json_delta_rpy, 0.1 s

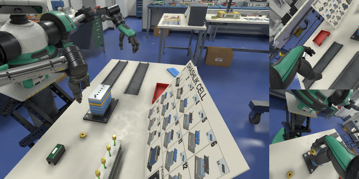R 388 -117 126, 0 0 -100, -69 72 0, 17, tips 15 31 124, 24 64 125, 6 63 125, -10 43 56, -22 42 51. L 414 322 184, 1 -1 -100, -98 20 -1, 77, tips 15 -1 124, 24 -93 126, 6 -93 125, -10 -40 66, -21 -39 60. Base. Camera 777 -516 496, -30 78 -54, 93 36 0

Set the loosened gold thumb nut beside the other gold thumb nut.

{"right": {"position": {"x": -2.1, "y": -10.2, "z": -10.7}, "rotation": {"roll": 0.0, "pitch": 0.0, "yaw": -4.0}, "grip": 0.02}}
